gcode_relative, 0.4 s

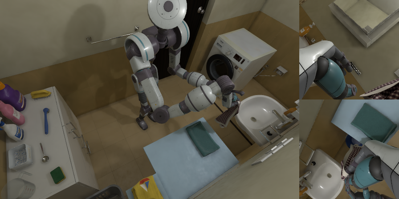R 718 151 1208, 31 88 -37, 14 -42 -90, 0, tips 20 52 154, 31 64 155, 6 62 154. L 689 305 1016, 75 -66 3, -64 -74 -21, 36, tips 21 -30 153, 30 -86 155, 6 -86 155. Base. Camera 754 -751 2055, -40 41 -82, 64 76 6

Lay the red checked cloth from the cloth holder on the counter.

T2 G91 G1 X13.1 Y-26.6 Z4.2
